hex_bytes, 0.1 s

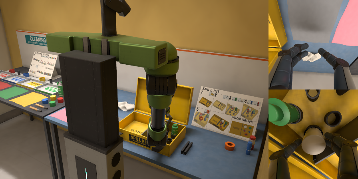R 189 844 1420, 0 100 0, -94 0 -35, 62, tips 0 -40 145, 12 38 146, -12 39 147. L -236 694 1628, 10 98 15, -84 0 54, 26, tips 0 22 146, 12 -21 147, -12 -21 147. Base. Camera 1736, 0 38 93, 100 1 0

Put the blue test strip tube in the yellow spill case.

7FD7FA7D780080080081F800800800800800800800800800800800800800800800CA0800800800800800800800800800800800800
